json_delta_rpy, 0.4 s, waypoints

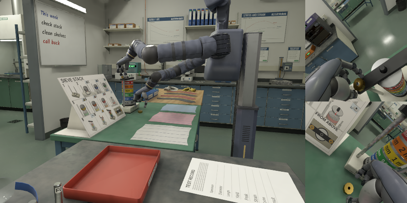R 543 -4 872, 0 0 -100, 100 0 0, 31, tips 15 15 124, 15 78 125, 6 44 75, -10 40 66, -21 39 59. L 652 21 1070, 0 0 -100, -100 1 0, 7, tips -4 -32 124, 33 -63 125, 6 -45 70, -10 -42 62, -22 -41 56. Base. Camera 118 1311 1150, 25 -95 -18, -97 -25 1

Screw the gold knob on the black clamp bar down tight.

{"right": {"position": {"x": -0.2, "y": 0.0, "z": 0.2}, "thumb": {"thumb_x": 0.2, "thumb_y": -0.1, "thumb_z": 0.0}, "index": {"index_x": 0.0, "index_y": -0.3, "index_z": -0.2}, "middle": {"middle_x": 0.0, "middle_y": 0.0, "middle_z": -0.1}, "ring": {"ring_x": -0.9, "ring_y": 0.1, "ring_z": -0.4}, "little": {"little_x": 0.3, "little_y": 0.0, "little_z": -0.1}}, "left": {"position": {"x": -0.5, "y": -0.2, "z": 0.3}, "rotation": {"roll": 0.0, "pitch": 0.0, "yaw": -0.1}, "grip": 0.22, "thumb": {"thumb_x": 20.3, "thumb_y": 9.2, "thumb_z": 0.2}, "index": {"index_x": -18.7, "index_y": -8.5, "index_z": 0.1}, "middle": {"middle_x": 0.0, "middle_y": 0.0, "middle_z": -0.3}, "little": {"little_x": 0.3, "little_y": 0.0, "little_z": 0.1}}, "base": {"forward": -0.1, "left": 0.0, "turn_left": 0.0}}
